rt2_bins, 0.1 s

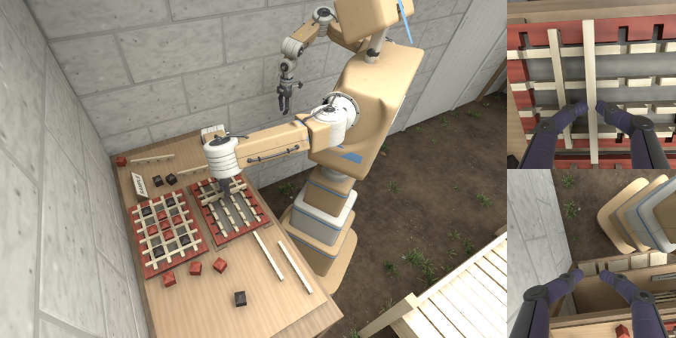R 360 -136 980, 0 0 -100, -76 65 0, 20, tips 0 -19 146, 0 18 147. L 346 373 869, 2 -2 -100, -88 48 -2, 6, tips 0 12 145, 0 -10 146. Base. Camera -111 870 1718, 37 -58 -73, -84 -55 1

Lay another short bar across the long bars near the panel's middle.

0 128 128 128 128 128 128 213 128 128 128 128 128 128 128 128 125 128 128 128 255 128 128 128 128 128 128 128 128 128
